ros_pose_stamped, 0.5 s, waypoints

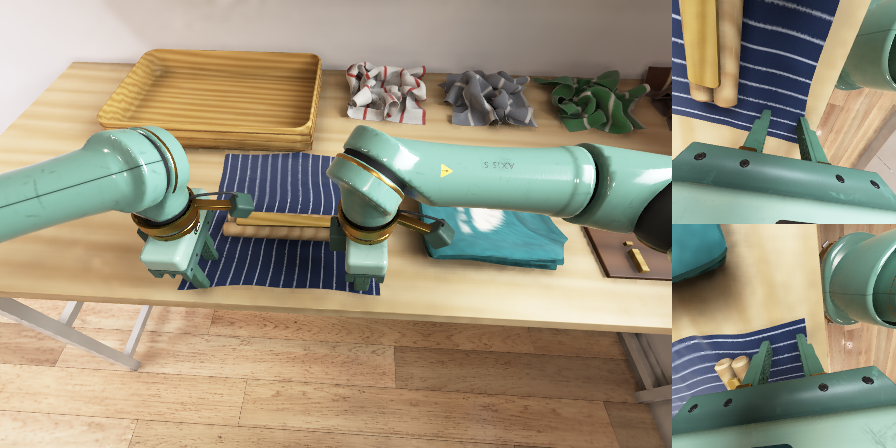R 427 -23 795, 0 -1 -100, -100 1 0, 35. L 421 213 793, 0 0 -100, -100 1 0, 37. Base. Head 3 54. Camera 195 4 1236, 58 3 -81, 5 -100 0
right_pose: {position: {x: 0.4271, y: -0.0229, z: 0.7949}, orientation: {x: 0.705, y: -0.710, z: 0.004, w: 0.002}}
right_gripper: {position: 0.0351}
left_pose: {position: {x: 0.4206, y: 0.2133, z: 0.7932}, orientation: {x: -0.705, y: 0.709, z: 0.003, w: 0.000}}
left_gripper: {position: 0.0370}
base: {forward: 0.0000, left: 0.0000, turn_left: 0.000}
head: {pan: 0.050, tilt: 0.950}

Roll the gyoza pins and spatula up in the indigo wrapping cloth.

right_pose: {position: {x: 0.4287, y: -0.0227, z: 0.7898}, orientation: {x: 0.705, y: -0.709, z: 0.003, w: 0.002}}
right_gripper: {position: 0.0269}
left_pose: {position: {x: 0.4228, y: 0.2131, z: 0.7907}, orientation: {x: -0.705, y: 0.709, z: 0.002, w: 0.000}}
left_gripper: {position: 0.0263}
base: {forward: 0.0000, left: 0.0002, turn_left: 0.000}
